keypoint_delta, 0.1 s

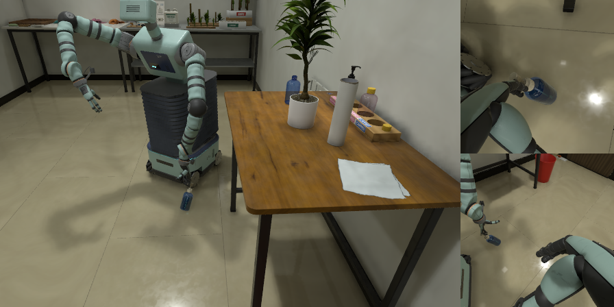R -673 537 1439, 32 82 48, 31 39 -87, 80, tips 13 -7 104, 18 86 105, 4 86 105. L -254 970 1344, -35 69 -63, -32 -72 -61, 81, tips 13 32 89, 18 -110 90, 4 -111 91. Base. Camera 1180, 1 49 87, 100 -2 0

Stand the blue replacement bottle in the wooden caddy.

R500500500499498504502501496m500500500 L491500484500501500500500500t500500500i496500500m504501501
